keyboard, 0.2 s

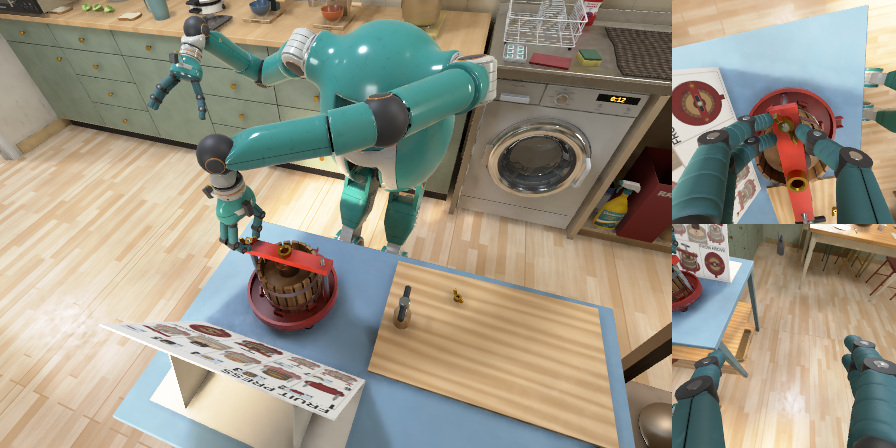R -480 517 948, -26 65 -72, -96 -16 21, 126, tips 0 -75 146, 12 74 147, -12 74 147. L -224 608 522, 1 100 1, 56 -1 83, 22, tips 0 21 146, 12 -20 147, -12 -15 145. Base. Camera 1581, -3 73 68, 100 5 0

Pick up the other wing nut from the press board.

L> r10 middle 0 -2 1
